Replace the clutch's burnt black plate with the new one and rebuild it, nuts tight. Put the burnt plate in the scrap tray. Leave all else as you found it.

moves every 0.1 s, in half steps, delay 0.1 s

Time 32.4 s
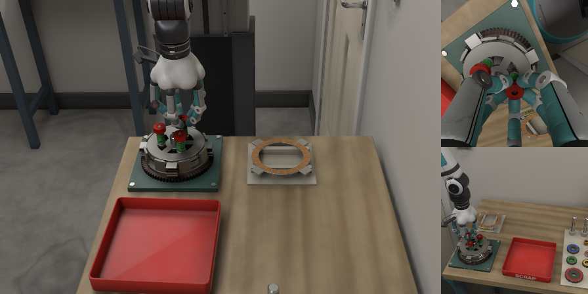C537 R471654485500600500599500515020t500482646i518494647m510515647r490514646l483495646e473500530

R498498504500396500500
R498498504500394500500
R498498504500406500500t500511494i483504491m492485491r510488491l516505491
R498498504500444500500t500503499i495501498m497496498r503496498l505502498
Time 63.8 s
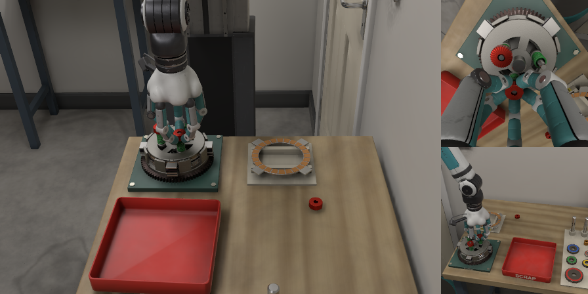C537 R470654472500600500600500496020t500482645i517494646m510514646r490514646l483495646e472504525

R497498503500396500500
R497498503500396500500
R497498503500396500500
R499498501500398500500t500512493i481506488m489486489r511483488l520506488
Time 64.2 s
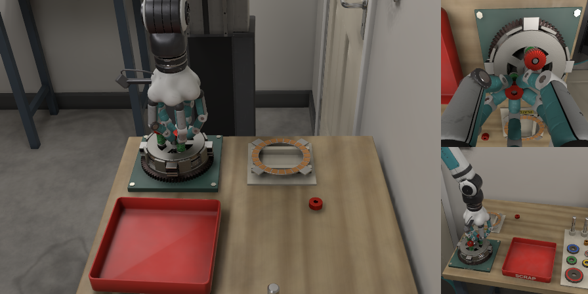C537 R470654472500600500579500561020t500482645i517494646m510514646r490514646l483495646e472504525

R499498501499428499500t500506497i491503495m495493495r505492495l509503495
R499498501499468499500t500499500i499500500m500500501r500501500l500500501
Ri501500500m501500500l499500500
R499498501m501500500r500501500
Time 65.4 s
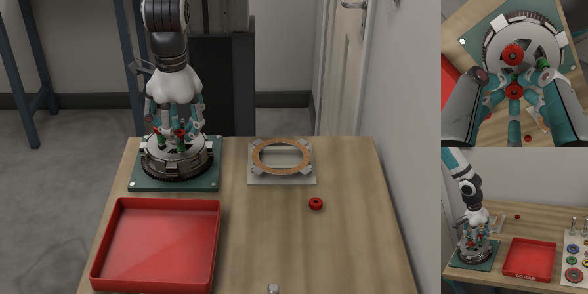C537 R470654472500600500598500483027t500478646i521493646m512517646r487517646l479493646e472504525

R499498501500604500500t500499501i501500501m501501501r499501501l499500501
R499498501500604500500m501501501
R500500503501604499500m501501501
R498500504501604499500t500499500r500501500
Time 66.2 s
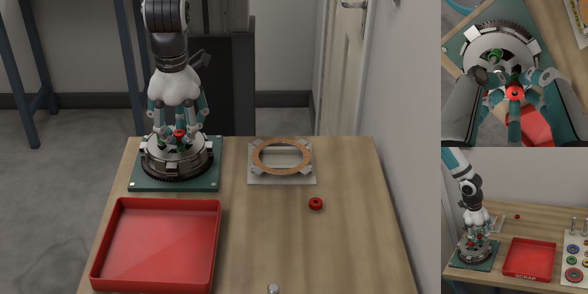C537 R470654472500600500491500400031t500477647i522493647m514518647r486519646l478493647e472504525

R499498501499604499500
R499498501499604499500
R497498503500604500500
R497498503500604500500
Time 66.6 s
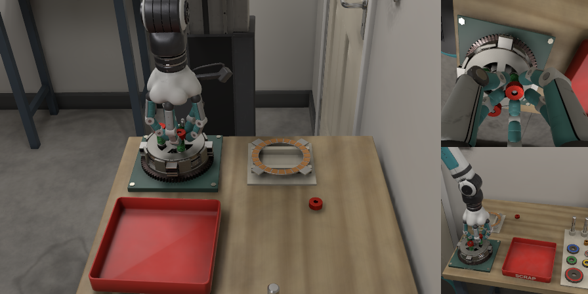C537 R470654472500600500416500445031t500477647i522493647m514518647r486519646l478493647e472504525

R499498501500604500500
R500498503500604500500
R500498503500604500500
R499498501500604500500
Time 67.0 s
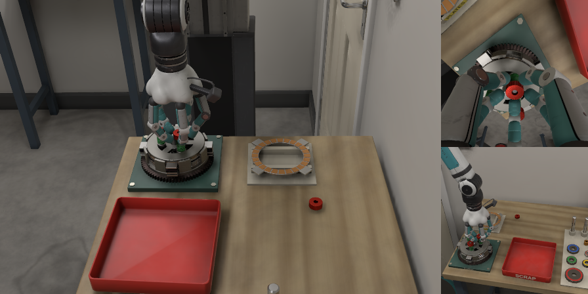C537 R470654472500600500401500511031t500477647i522493647m514518647r486519646l478493647e472504525

R499498501500604500500
R497500503500604500500
R497500503500604500500
R499498501500584500500t500503500i497501500m498497500r502498500l504501500
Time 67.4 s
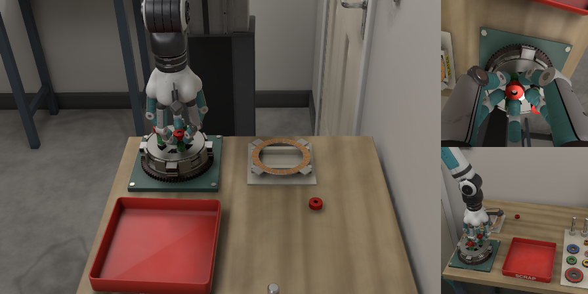C537 R470654472500600500439500579031t500477647i522493647m514518647r486519646l478493647e472504525

R500498503500542500500t500505500i495501500m497496500r503496500l505501500
R500498503t500505500m497496500l506501500
Rt500505500i495501500m497496500r503496500l506502500
R499498501499498499500t500500499i500500499m499499500r503496500l501500500
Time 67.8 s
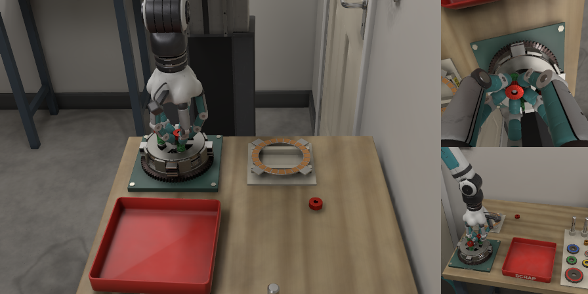C537 R470654472500600500463500593023t500480647i519494647m512516647r489516647l482494648e472504525

Rt500503499i496501498m497496498r502497499l505501498
Rt500509495i487504493m492489492r506490493l513504492
Rt500516492i479506488m488483487r511484488l521507487
Rt500518490i477507486m486480485r513482486l524508485
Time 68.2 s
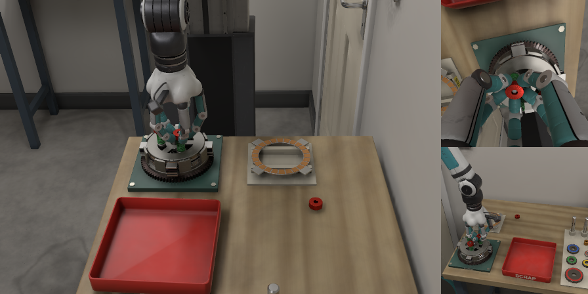C537 R470654472501600500463500593020t500481647i518495646m511515646r490514646l483495647e472504525

R499498501500480500500l523507485
R499498501500438500500m487481486
R499498501500408500500t500516491
R499498501500398500500i478505486
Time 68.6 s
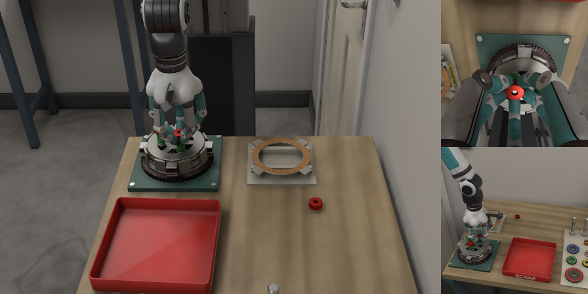C537 R470654472500600500429500571020t500482646i518495646m510515646r490514646l483495647e472504525

R499498501499396501500
R499498501499396501500
R499498501500396500500
R499498501500396500500
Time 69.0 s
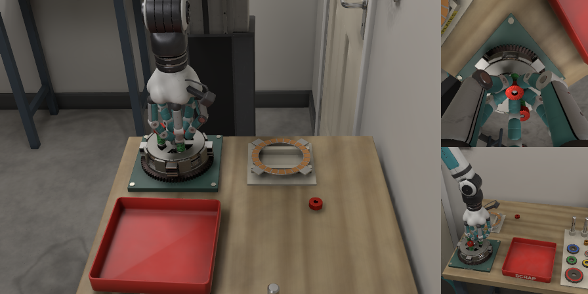C537 R470654472500600500400500509020t500482646i518495646m510515646r490514646l483495647e472504525

R499498501500396500500
R500498503500396500500
R500498503500396500500
R500498503500396500500i478504487m488480486r514483487
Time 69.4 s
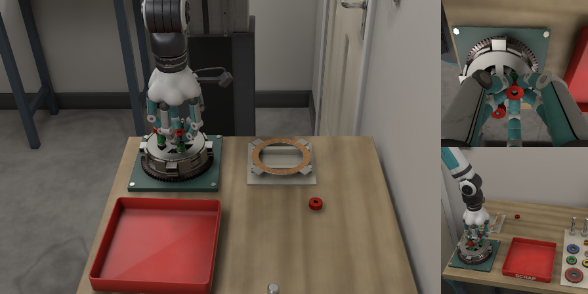C537 R470654472500600500431500428020t500482646i518495646m510515646r490514646l483495647e472504525

R500498503500396500500
R500498503500396500500
R500498503500396500500
R500498503500396500500
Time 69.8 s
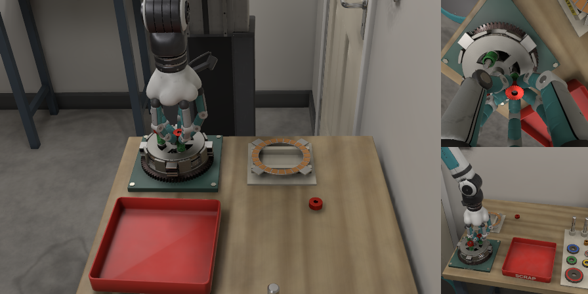C537 R470654472500600500503500400020t500482646i518495646m510515646r490514646l483495647e472504525

R498498504500396500500
R498498504500396500500
R500498503500396500500
R498498504500396500500
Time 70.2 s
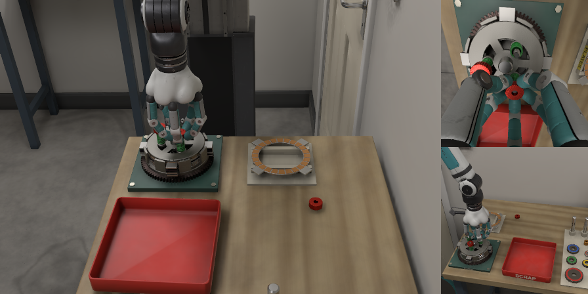C537 R470654472500600500566500425020t500482646i518495646m510515646r490514646l483495647e472504525

R498498504500396500500
R498498504500398500500
R498498504500398500500
R498498504500396500500
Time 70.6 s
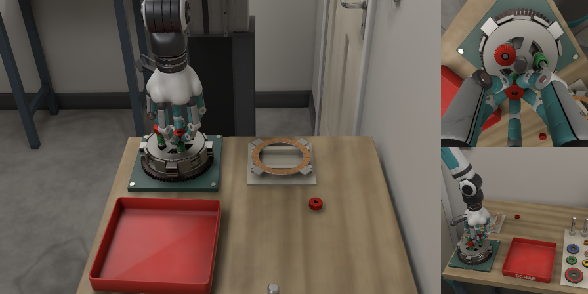C537 R470654472500600500600500504020t500482646i518495646m510515646r490514646l483495647e472504525

R498498504500396500500
R498498504500396500500
R498498504500396500500
R497498503500406500500t500512494i484502492m492486491r510488491l516505491
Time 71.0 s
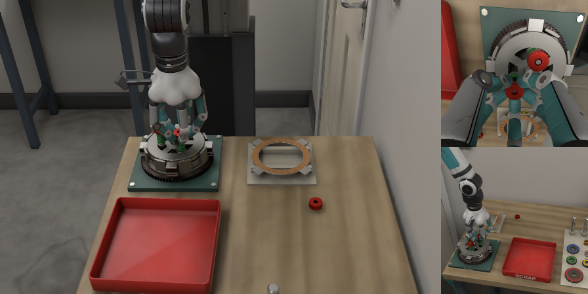C537 R470654472500600500574500567020t500482646i518495646m510514646r490514646l483495647e472504525

R497498503500444500500t500503499i495501498m497496498r503496498l505502498
R497498503499480499500t500499500i501500500m500501500r500501500l499500500
hold
R497498503500510500500t500499499m500500499r500501499
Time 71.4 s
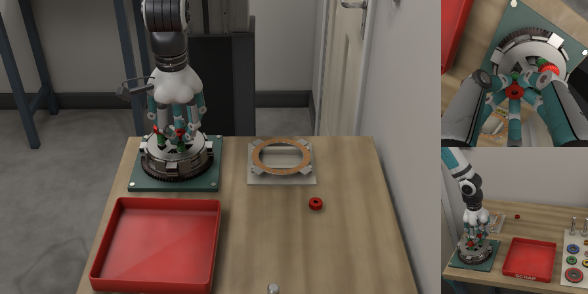C537 R470653472500600499546500589023t500480647i519495647m511516647r489516647l481494647e472504525

R497498503500548500500i501500499m501500499r500500499l500500499
R499498501500586500500t500497499i503499499m502502499r498502499l498499499
R499498501500602500500t500497500m503503500r498502500l497498499
R499498501500604500500i502499500m502502500r498502500
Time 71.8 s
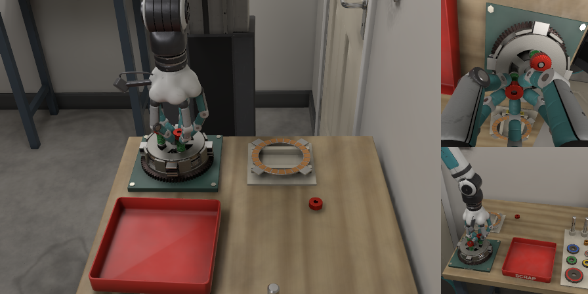C537 R470653472500600500580500560026t500478646i520494646m512517646r488517646l480494647e472504525

R500498503501604499500
R500498503501604499500
R499498501500604500500
R499498501500604500500
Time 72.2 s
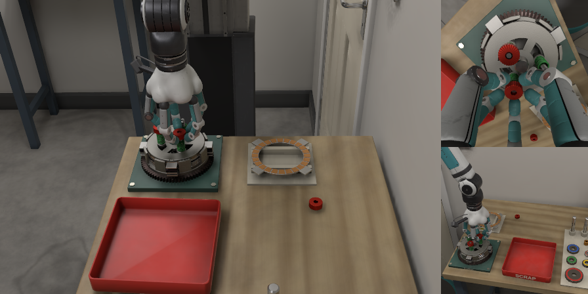C537 R470653472500600500599500485030t500477646i522494646m514518646r487519646l478493646e472504525

R497498503500604500500
R497500503500604500500
R499500501500604500500
R499498501500604500500
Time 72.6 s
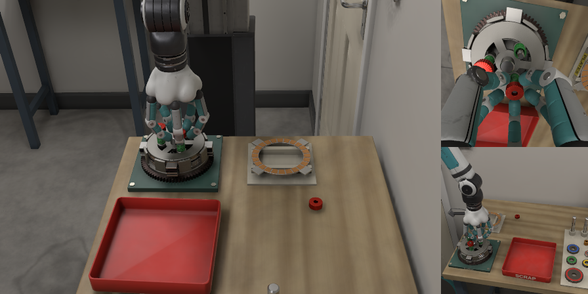C537 R470654472500600500550500413030t500477646i522494646m514518646r487519646l478493646e472504525

R499498501500604500500
R499498501500604500500
R499498501500604500500
R499498501499604499500
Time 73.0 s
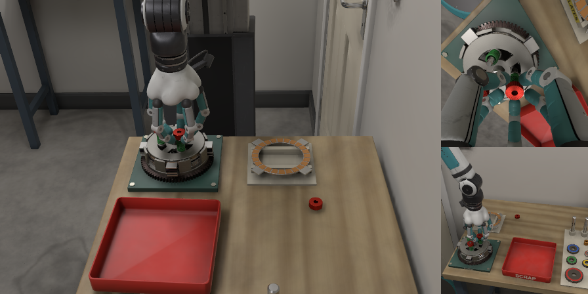C537 R470653472500600500483500401030t500477646i522494646m514518646r487519646l478493646e472504525

R498498504499604499500
R498498504500604500500
R499498501500604500500
R499498501500604500500
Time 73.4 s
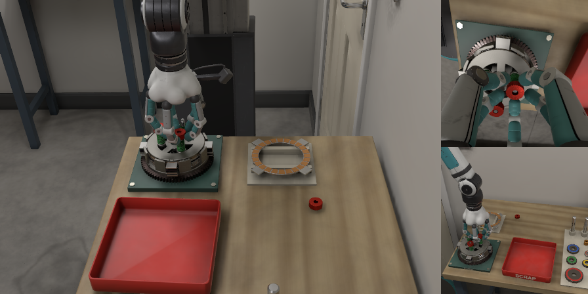C537 R470653472500600500412500452031t500477646i522494646m514518646r487519646l478493646e472504525

R499498501500604500500
R499498501500604500500
R499500501500604500500
R497500503499604499500
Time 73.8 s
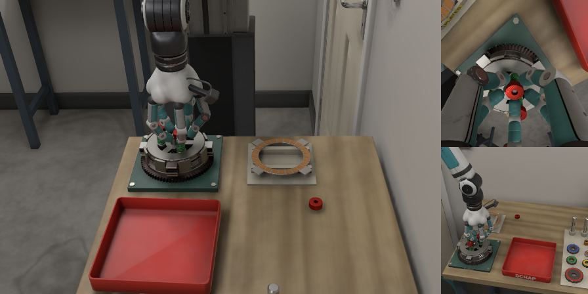C537 R470653472500600500404500529031t500477646i522494646m514518646r487519646l478493646e472504525

R498498504499604499500
R500496503500604500500
R499498501500600500500t500501500
R499500501500568500500t500504500i497500500m498497500r502497500l504501500
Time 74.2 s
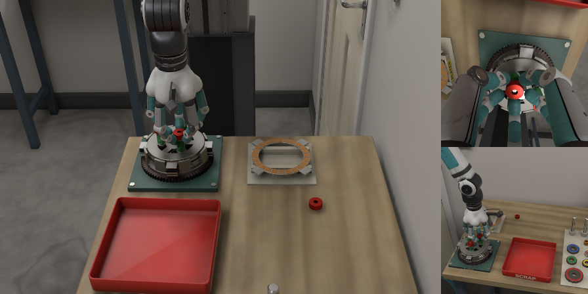C537 R470653472500600500445500583030t500477646i522494646m514518646r487519646l478493646e472504525

Rt500505500m497497500
Rt500505500i496501500r502497500l504501500
Rt500501500i496501500m497497500r502496500l505501500
Rt500499499m500501500r502496500l505501500
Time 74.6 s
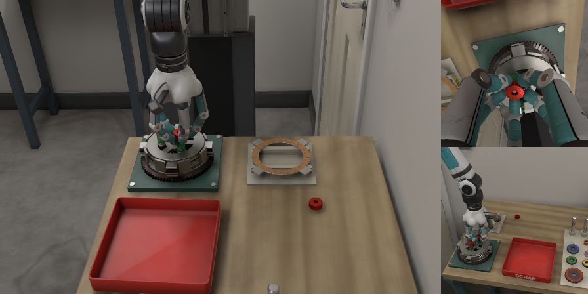C537 R470653472500600500463500593024t500480647i519494646m512516647r488516647l481494647e472504525

Rt500503499i498500499m499498499r501498499l502501499
Rt500510496i490503494m494491494r506492494l510504494
Rt500514494i484505491m490486491r509488491l515505490
R497498503500496500500t500512494
R497496503500464500500i486505492
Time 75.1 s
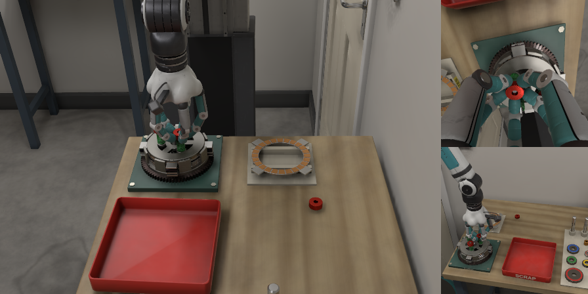C537 R470654472500600500462500593021t500482646i518494646m511515646r489515646l483494646e472504525

R497496503500424500500t500512493i485505491m491486491r509488491l515505491
R497496503500402500500t500514492i482506489m490484489r511486489l518506489
R497496503500396500500t500515492i480506488m489482488r513484488l520507488
R497496503500396500500t500516491l520507487
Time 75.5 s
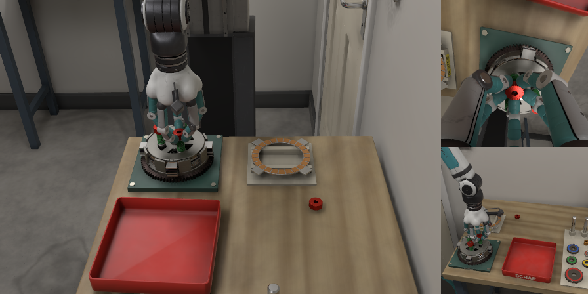C537 R470654472500600500424500565020t500482646i518494646m510515646r489514646l483494646e472504525

R499496501500396500500
R499496501500396500500i480507487
R499496501500396500500m489481487
R499496501500396500500
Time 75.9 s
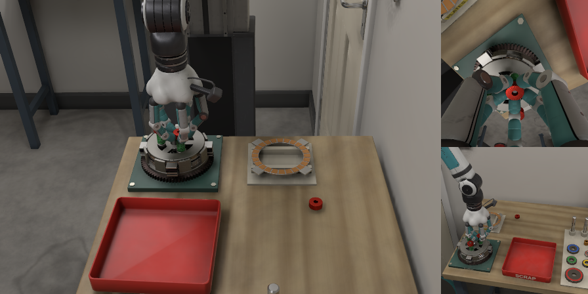C537 R470654472500600500400500491020t500482646i518494646m510515646r490514645l483495646e472504525

R499496501500396500500
R499498501500396500500
R499498501500396500500
R499496501500396500500
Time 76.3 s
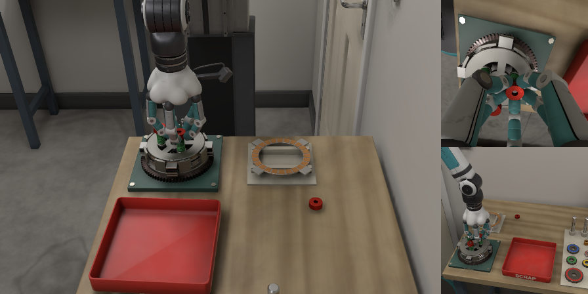C537 R470654472500600500437500423020t500482646i517494645m510515646r490515646l483495646e472504525

R499498501500396500500
R499498501499396499500
R500496503499398499500
R500498503500396500500
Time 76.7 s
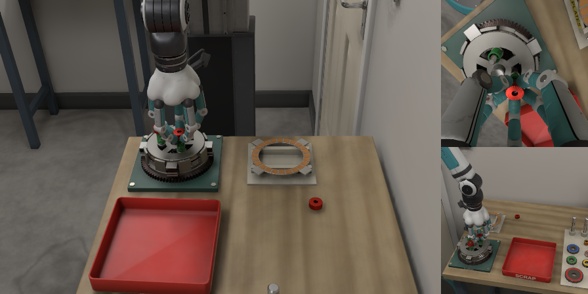C537 R470654472500600500511500401020t500482646i517494645m510515646r490515646l483495646e472504525

R500498503500396500500
R500498503499396501500
R500498503499396501500
R500498503500396500500m490481488
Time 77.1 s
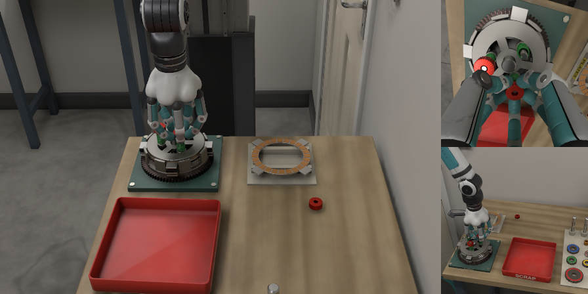C537 R470653472500600500584500446020t500482646i517494645m510515646r490515646l483495646e472504525

R500498503500396500500
R498498504500396500500
R498498504500396500500
R498498504500396500500
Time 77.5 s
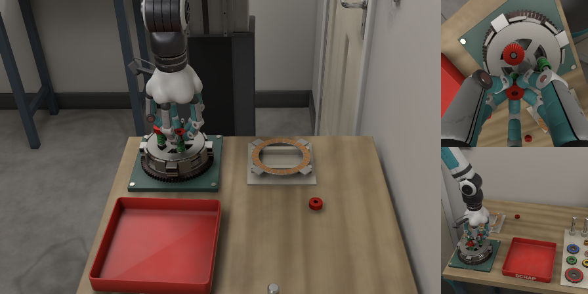C537 R470653472500600500599500512020t500482646i517494645m510515646r490515646l483495646e472504525

R498498504500396500500
R498498504500398500500
R498498504500420500500
R498494504500462500500
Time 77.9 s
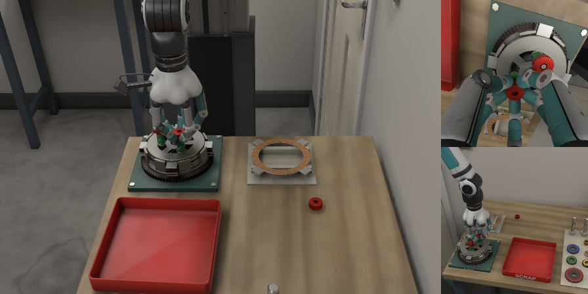C537 R470653472500600500561500579020t500482646i517494645m511515646r490515646l483495646e472504525

R497492503
R497492503
R499494501
hold
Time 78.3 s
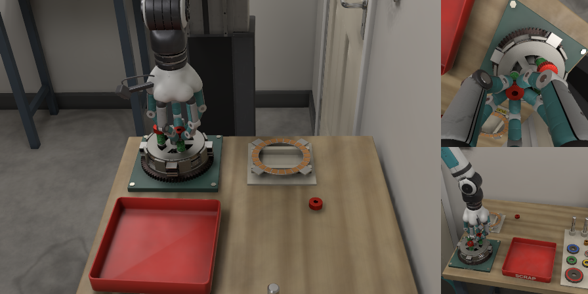C537 R470652472500600500547500588020t500482646i517494646m511515646r490515646l483495646e472503526

hold
R497484503499510499500
R500470503499520499500
R507468496500528500500i480508487m490481487l519505488
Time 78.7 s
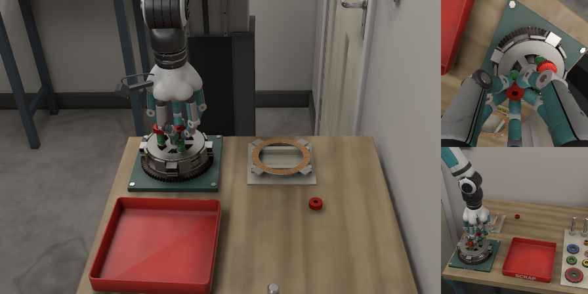C537 R470650472500600499552500586020t500482646i517494646m511515646r490515646l483495646e472501528

R515476487500534500500
R521488479500536500500
R527498473500538500500
R536508465501538499500
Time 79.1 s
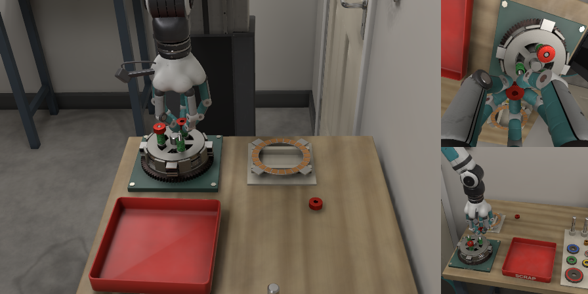C537 R474646468500600499572500570020t500482646i517494646m511515646r490515645l484495646e475501528

R547514456501536499500
R553518448500536500500
R557522444499536501500
R559526443499538499500
